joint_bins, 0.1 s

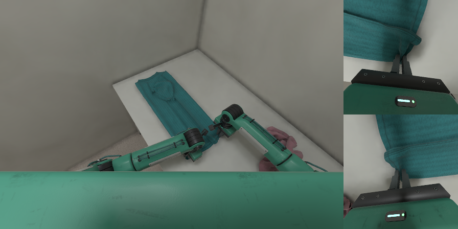R joints 15 36 -37 99 37 -89 -89, 482 -272 841, -1 0 -100, 83 56 0, 8. L joints 22 4 -69 93 22 -97 13, 362 -90 841, 0 0 -100, -83 -55 0, 8. Torso joints 830. Base. Head 0 57. Camera 125 -2 1607, 54 0 -84, 0 -100 0

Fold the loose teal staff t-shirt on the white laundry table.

126 131 129 132 129 128 129 10 128 127 126 129 128 127 130 16 128 128 128 128 128 128
